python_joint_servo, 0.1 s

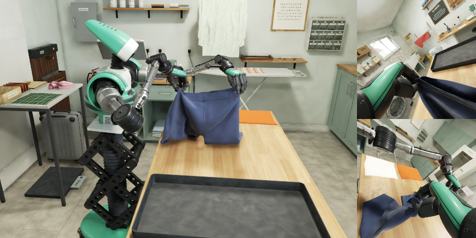R joints 75 59 -35 134 90 -81 24, 369 -99 464, 13 14 -98, 66 72 19, 1, tips 16 45 121, 22 61 125, 4 60 126, -12 54 122, -27 56 109. L joints 89 4 -50 48 84 -55 -27, 670 -103 461, 23 -40 -89, -45 77 -46, 0, tips 17 -45 122, 22 -57 127, 4 -53 126, -13 -47 122, -28 -49 109. Torso joints 287. Base. Camera 490 -1561 879, -8 93 -37, 100 8 0
right.servo_j([1.315, 1.028, -0.602, 2.333, 1.571, -1.416, 0.416])
right.gripper.move(0.001)
right.move_thumb(0.016, 0.045, 0.121)
right.move_index(0.022, 0.061, 0.125)
right.move_middle(0.004, 0.060, 0.126)
right.move_ring(-0.012, 0.054, 0.122)
right.move_little(-0.027, 0.056, 0.109)
left.servo_j([1.559, 0.068, -0.873, 0.844, 1.471, -0.966, -0.478])
left.gripper.move(0.000)
left.move_thumb(0.017, -0.045, 0.122)
left.move_index(0.022, -0.057, 0.127)
left.move_middle(0.004, -0.053, 0.126)
left.move_ring(-0.013, -0.047, 0.122)
left.move_little(-0.028, -0.049, 0.109)
torso.move(0.287)
base.move(0.000, 0.000, 0.000)

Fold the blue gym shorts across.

right.servo_j([1.227, 1.126, -0.564, 2.350, 1.608, -1.372, 0.339])
right.gripper.move(0.000)
right.move_thumb(0.019, 0.068, 0.109)
right.move_index(0.020, 0.043, 0.118)
right.move_middle(0.004, 0.050, 0.121)
left.servo_j([1.535, 0.019, -0.878, 0.810, 1.458, -0.920, -0.502])
left.move_thumb(0.019, -0.069, 0.110)
left.move_index(0.019, -0.034, 0.117)
left.move_middle(0.005, -0.044, 0.121)
